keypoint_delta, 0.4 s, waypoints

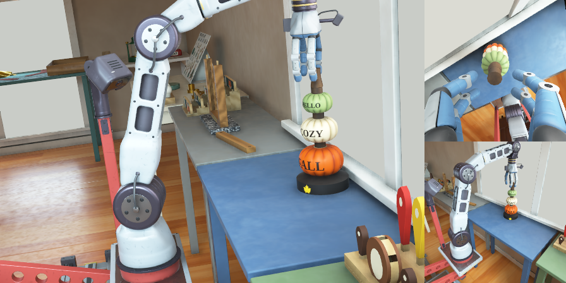R 213 218 1397, -1 100 1, -32 0 -95, 60, tips 18 -38 146, 18 38 147, -18 38 146, -18 -38 146. Camera 512, -3 25 97, 99 11 0

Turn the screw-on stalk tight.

R501443500498500496500499504t500500500i500499500m500500500r500500500
